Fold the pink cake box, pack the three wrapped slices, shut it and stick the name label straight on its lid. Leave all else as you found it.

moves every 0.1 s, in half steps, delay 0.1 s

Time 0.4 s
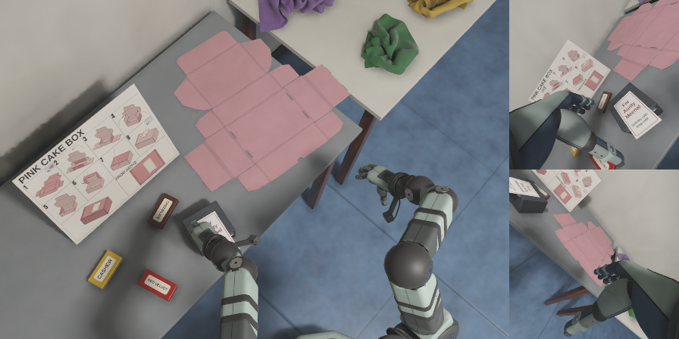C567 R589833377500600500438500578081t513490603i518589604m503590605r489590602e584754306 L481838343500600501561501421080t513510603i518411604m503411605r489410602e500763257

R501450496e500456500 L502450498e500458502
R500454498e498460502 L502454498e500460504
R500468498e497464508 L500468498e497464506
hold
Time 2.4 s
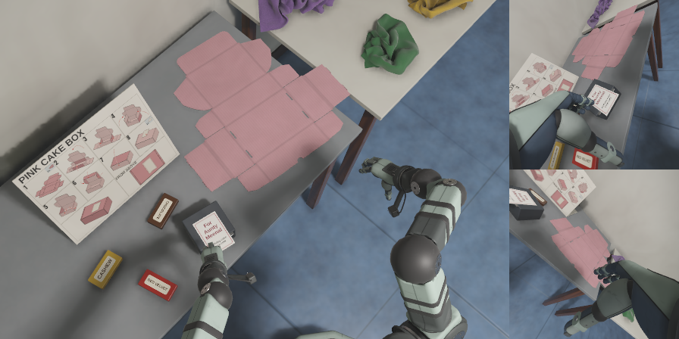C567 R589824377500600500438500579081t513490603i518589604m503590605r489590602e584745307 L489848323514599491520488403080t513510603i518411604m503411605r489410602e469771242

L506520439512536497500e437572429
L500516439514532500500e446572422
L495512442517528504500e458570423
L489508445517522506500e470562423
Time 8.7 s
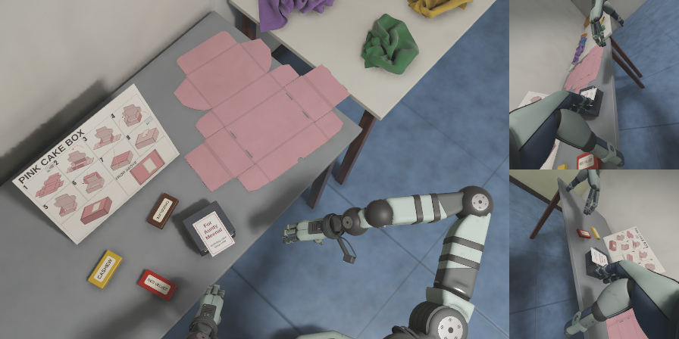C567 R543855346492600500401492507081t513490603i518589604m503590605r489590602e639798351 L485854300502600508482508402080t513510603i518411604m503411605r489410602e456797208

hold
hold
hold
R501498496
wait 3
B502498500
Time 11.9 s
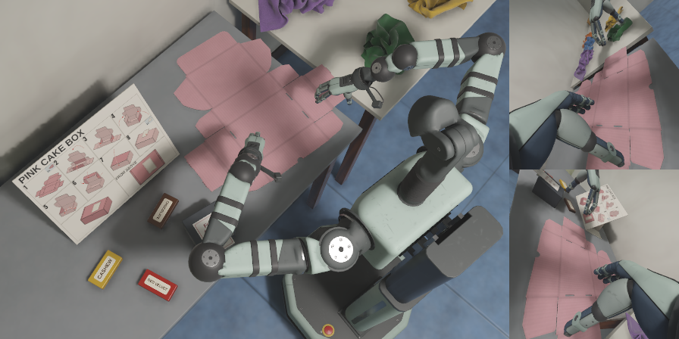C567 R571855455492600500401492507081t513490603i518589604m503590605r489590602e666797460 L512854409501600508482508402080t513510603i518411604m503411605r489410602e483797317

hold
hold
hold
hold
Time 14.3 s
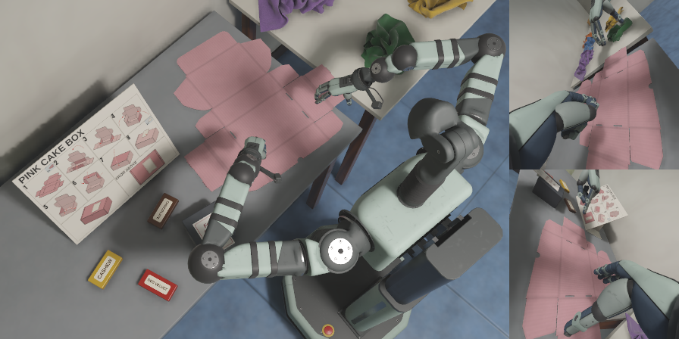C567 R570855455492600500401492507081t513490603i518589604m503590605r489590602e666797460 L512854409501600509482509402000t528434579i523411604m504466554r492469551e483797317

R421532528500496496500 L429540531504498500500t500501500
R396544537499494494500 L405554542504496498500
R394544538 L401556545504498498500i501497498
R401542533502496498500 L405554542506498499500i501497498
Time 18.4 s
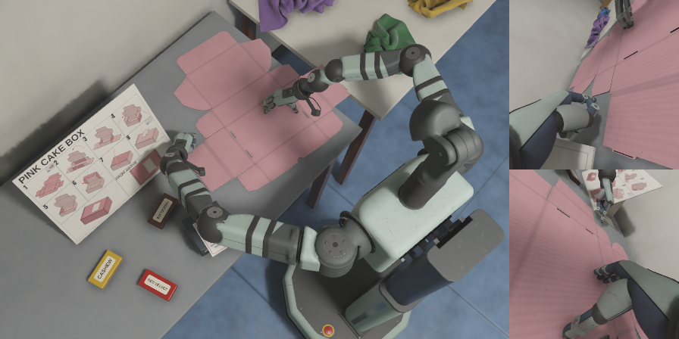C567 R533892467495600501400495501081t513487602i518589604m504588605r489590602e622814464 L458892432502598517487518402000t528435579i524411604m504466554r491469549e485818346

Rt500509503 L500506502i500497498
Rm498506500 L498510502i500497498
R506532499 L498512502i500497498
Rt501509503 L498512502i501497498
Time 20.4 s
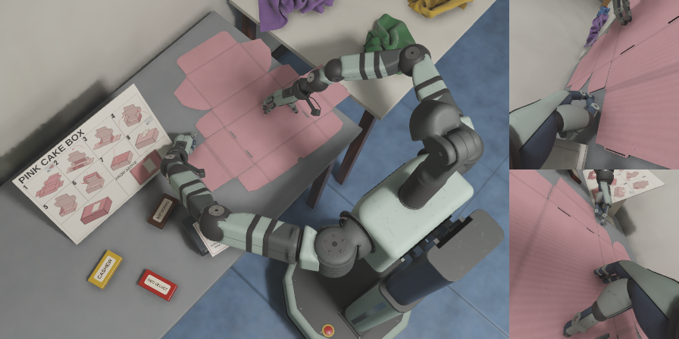C567 R533892468496600501400496501081t513489603i518589604m503593605r489590602e621814464 L457896432502598518487518403000t528435579i524406601m504466554r491469549e486821348

Rt500512503 Li500503501
Rm500497501
hold
Rt500513503m500496502
Rm500495502 L502502502
L504500503
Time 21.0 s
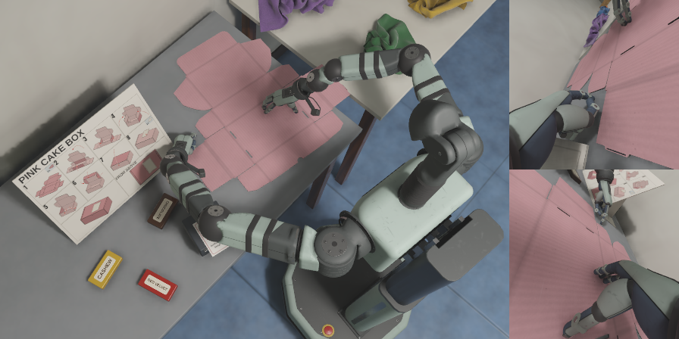C567 R533892468496600501400496501081t513488603i518589604m503593604r489590602e622814464 L457895432502598518487518402000t528435579i524407601m504466554r491469549e485820348

Rt499514503m500494502 L507500505
L507500507i500501501
Rt499515503m501493502 L509500507i500501501
L509502507
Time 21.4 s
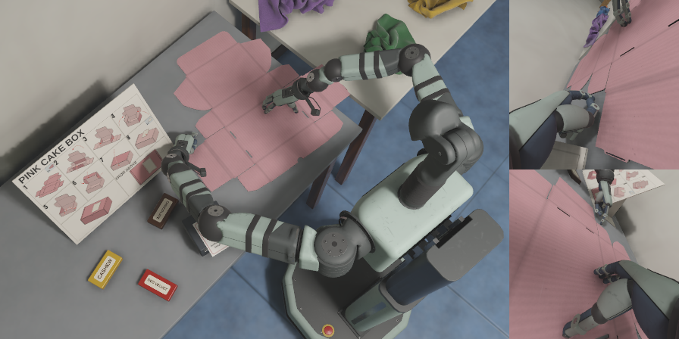C567 R533892468496600501400496501081t513488603i518589604m503593605r489590602e622814464 L458895433502598517487518402000t528435579i524408602m504466554r491469549e485820348

Rm501492502 L509502507
Rt499516504m501491502 L509502509
L509502509
R508530497t499517504m501490502 L509502509
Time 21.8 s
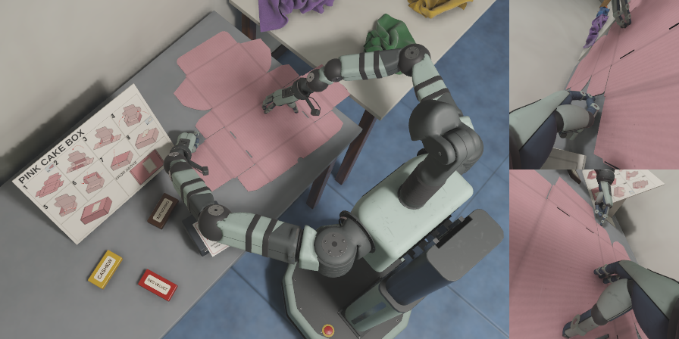C567 R533892468496600501400496502081t513487602i518589604m503592605r489590602e622814464 L460895434502598518487518402000t528435579i524408602m504466554r491469549e486820348

L500500500i501500500
Rt499518504m501489503
L498502500
Rt498518504 Li501499499
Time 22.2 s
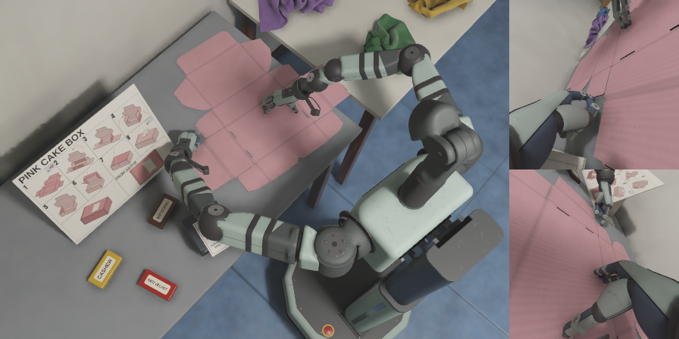C567 R533892468496600501400496502081t513488603i518589604m503592605r489590602e622814464 L460895434502598518487518402000t528435579i524408602m504466554r491469549e485820348

Rt498518504m501488503
Rt498519504m501487502
hold
Rm501486502 L504502503i500499500
L509502507
Rt498520504 L509500507
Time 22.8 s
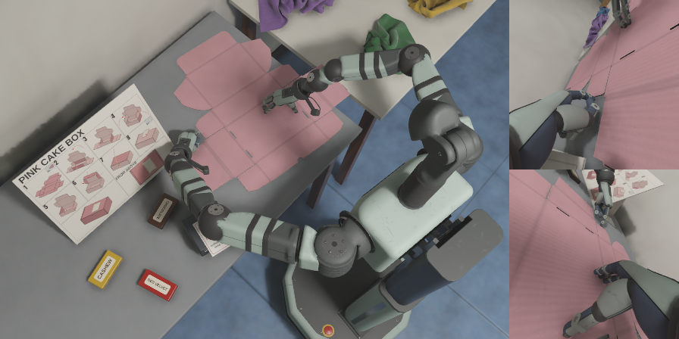C567 R533892468496600501400496502081t513488603i518589604m503592605r489590602e622814464 L460895434502598518487518402000t528435579i524409602m504466554r491469549e485820348

Rm501485502 L507496505
R508532497 L505492505i502496499
Rm501485502 L505486505i503496498
Rt498521504m501485502 L507478505
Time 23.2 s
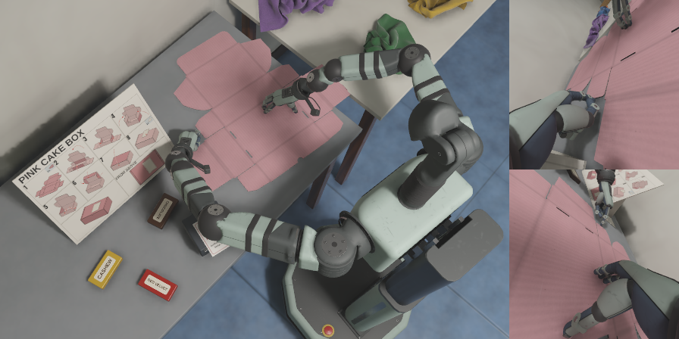C567 R533892468496600501400496502081t513488603i518589604m503591605r489590602e622814464 L461894435502598517488517402000t528435579i522411603m504466554r491469549e485819348

Rm501484502 L509474507i504496498
L511470509i504494498
Rt498522504 L513468510
L518468512i505494498
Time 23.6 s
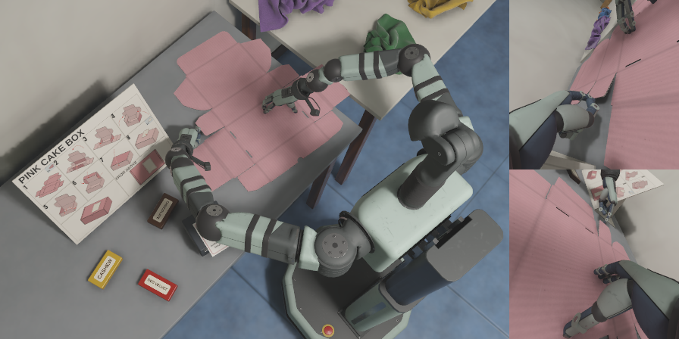C567 R533892468496600501400496502081t513488603i518589604m503591605r489590602e622814464 L462889435502598517488517402000t528435579i522411603m504466554r491469549e484815347

Rm501484502 L520472516i505493497
L520478516i505492497
Rt499522504m501483502 L518486514i505492496
L507492505
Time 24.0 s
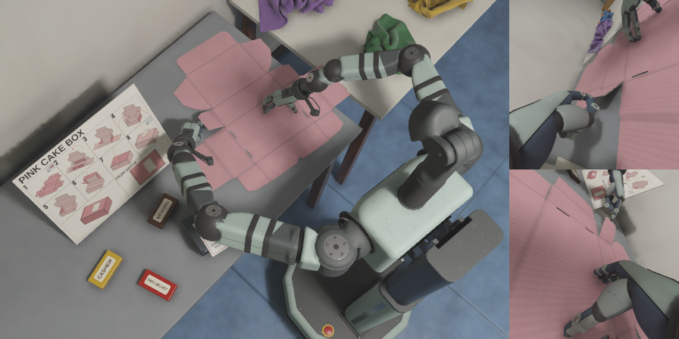C567 R533892468496600501400496502081t512489603i518589604m503591605r489590602e621814464 L464882437502598518488518402000t528435579i524409603m504466554r491469549e484812346

Rt499522504 L493500495i504493496
L476524485i503496498
Rt499523504m501483502 L467548478i499501501
L473562481i497505503
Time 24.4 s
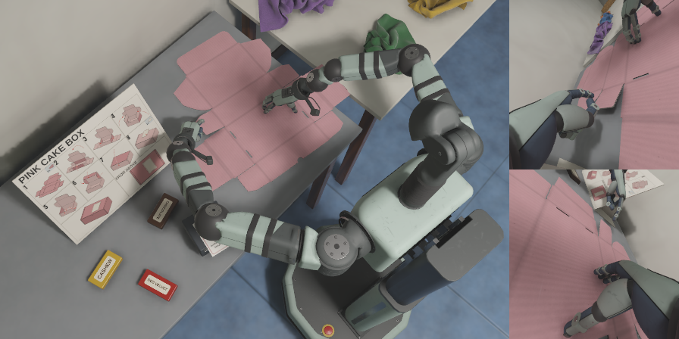C567 R533892468496600501400496502081t513489603i518589604m503591605r489590602e621814464 L462885435502598517487518402000t528435579i528402599m504466554r491469549e484814346

Rm501482503 L487562492i496506503
L500544502
L509518507
L511502511
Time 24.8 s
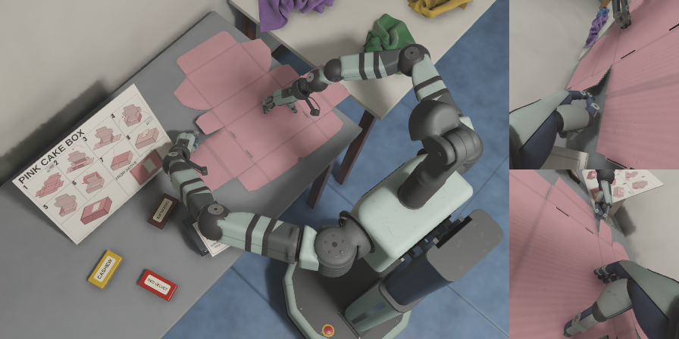C567 R533892468496600501400496502081t513489603i518589604m504590605r489590602e622814464 L460895434502598517487518402000t528435579i524408602m504466554r491469549e485819348

Rm501483502 L513500508
L511494509
L509488507
L509480507
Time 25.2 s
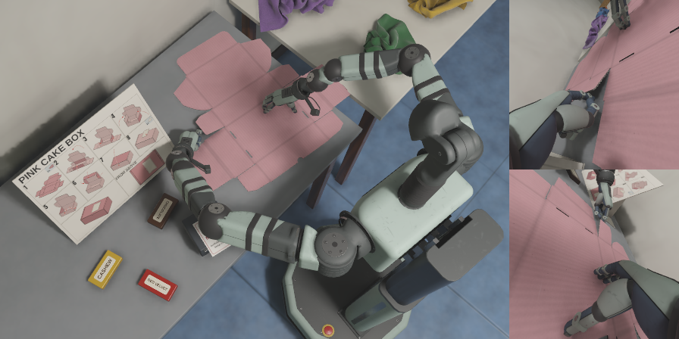C567 R533892468496600501400496502081t513490603i518589604m504590606r489590602e622814464 L462894435502598517487518402000t528435579i524408602m504466554r491469549e485818348

Rm501483501 L511474509
L514470512e498488496
L516468514
L520470516
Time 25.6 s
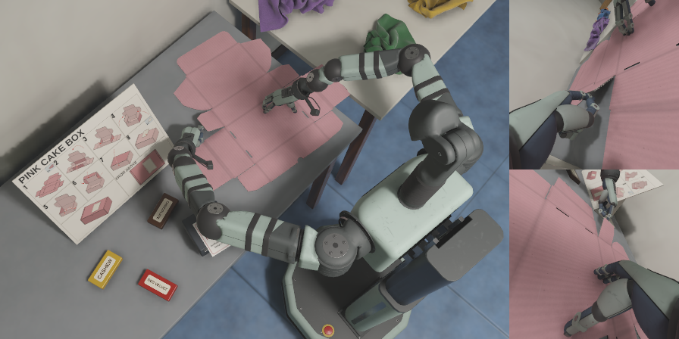C567 R533892468496600501400496502081t512489603i518589604m504589605r489590602e621814464 L464889437502598517487518402000t528435579i524408602m504466554r491469549e485815347

L522472517i501499499
L527476521
L529478525
Rm500484502 L534488526
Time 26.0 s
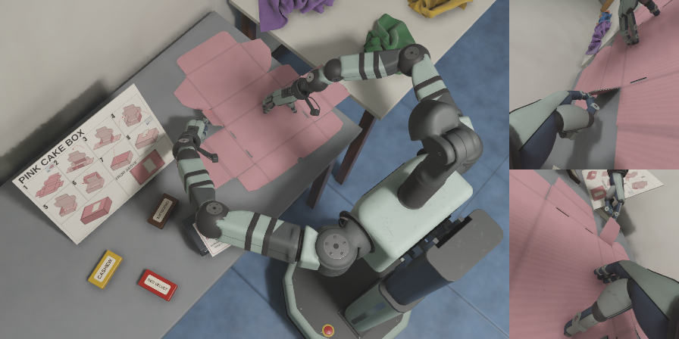C567 R533892468496600501400496502081t512490603i518589604m504589605r489590602e621814464 L469883441502598517487518402000t528435579i524409602m504466554r491469549e485812348

L538496529i500499500
Rt500522504m500485502 L540502531
R512534497498498496500 L538504529
L535508526i500498500
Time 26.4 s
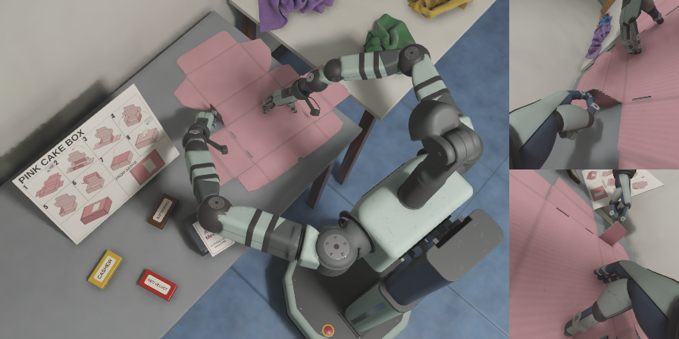C567 R533892468496600501400496501081t512490603i518589604m503589605r489590602e621814464 L476882446502598518487518402000t528435579i524408602m504466554r491469549e486811353

Rt500521504 L533512524
L529516523
Rt500520504m501485502 L525518519i501498499
L518518514i501497499
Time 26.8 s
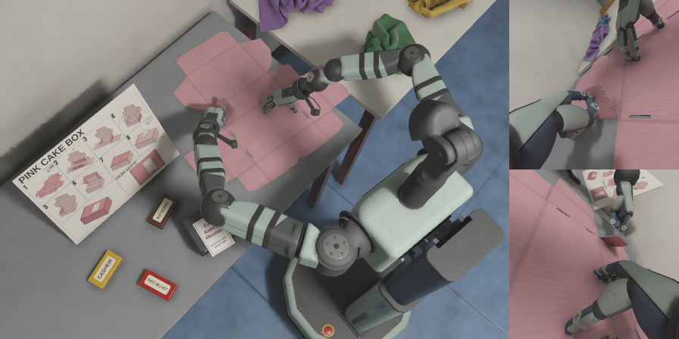C567 R533892468496600501400496501081t512491604i518589604m503589605r489590602e622814464 L483884451502598517487518402000t528435579i524407602m504466554r491469549e488813357

L509512509
Rt500518504 L491488495i501498499e495502493
L469458480
Rt500518503m501486501 L458440467500498500500i501501500
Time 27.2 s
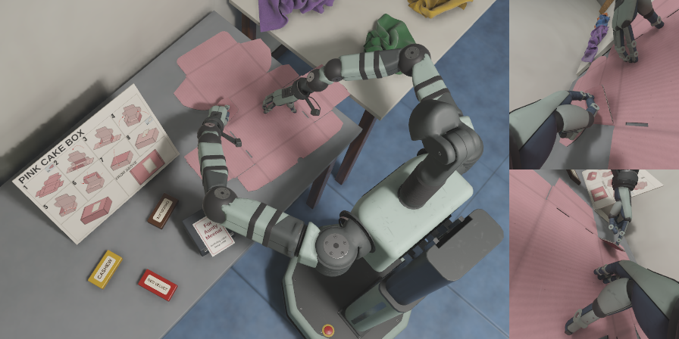C567 R533892468495600501400495501081t513491604i518589604m503589605r489590602e622814464 L483884451502598517487518402000t528435579i524405601m504466554r491469549e487812355

R510534497t500517503 L461440463500496498500i500502500
Rt500515503 L479460448500488496500i500503501
L501482431499480494500
Rm500488502 L518498415499472492500i499501500
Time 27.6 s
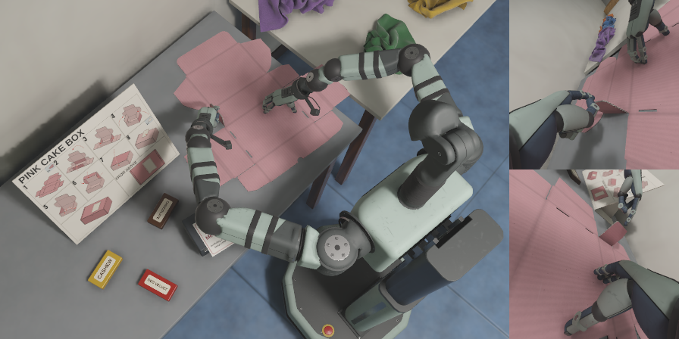C567 R533892468496600501400496501081t513490603i518589604m504588605r489590602e621814464 L477873441503598518494518402000t528435579i525407602m504466554r491469549e483807342

Rt500516503m500489502 L526506406501468490500
L530510403501466490500
Rt500515503 L532510405501466490500e500514401
Rm500490502 L534512405501468490500
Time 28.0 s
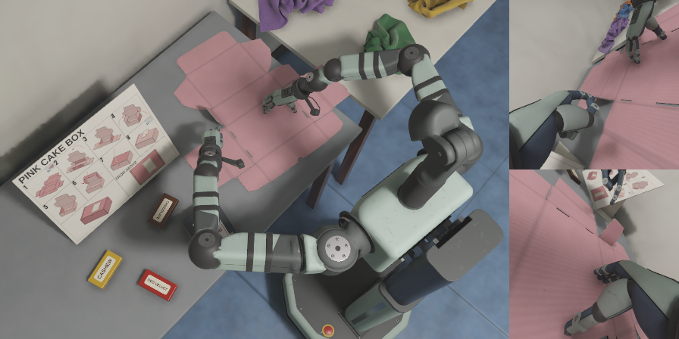C567 R533892468496600501400496501081t512490603i518589604m504588605r489590602e621814464 L483874422505598520518519403000t528435579i524408602m504466554r491469549e482808320

L536516405499472492500
L541522410499480494500
Rm500491502 L546530414500488496500
Rm500491503 L550538417500494498500
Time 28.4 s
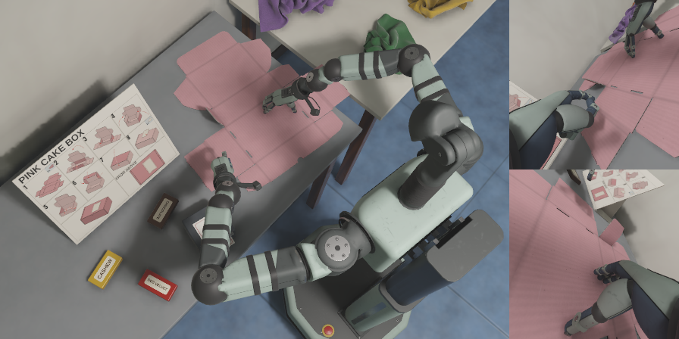C567 R533892468496600501400496501081t512490603i518589604m503588605r489590602e621814464 L491878402506597522536518409000t528435579i524408602m504466554r491469549e486811302

Rt501514503m500492503 L553540421
L541542440
L526546463
Rt501513503m500493502 L512550484
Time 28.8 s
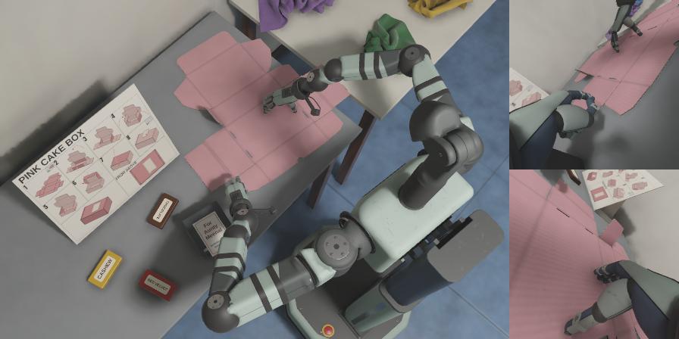C567 R533892468495600501400495501081t512491604i518589604m503588606r489590602e621814464 L501886387506597522538518409000t528435579i524408602m504466554r491469549e490814292

L504550498
Rt501512503m501493501 L500534502
R510534499m501494501
Rt501512503
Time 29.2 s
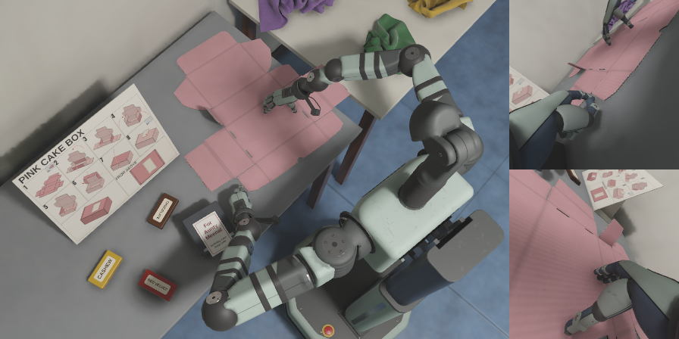C567 R533892468495600501400495501081t512491604i518589604m503588606r489590602e622814464 L502895385506597522538518409000t528435579i524408602m504466554r491469549e489815294

Rm500495501
Rt501511503
Rm500495501
L499502504
R510532497t501510503m500496502 L499502506
L501502506
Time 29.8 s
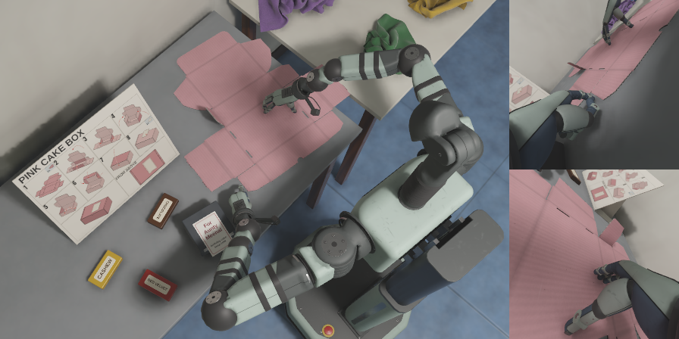C567 R533892468496600501400496501081t513491604i518589604m504588605r489590602e621814464 L502895386506597522538518409000t528435579i524408602m504466554r491469549e489816295

Rt501509502
Rm500497502
hold
Rt501509502 L500502502
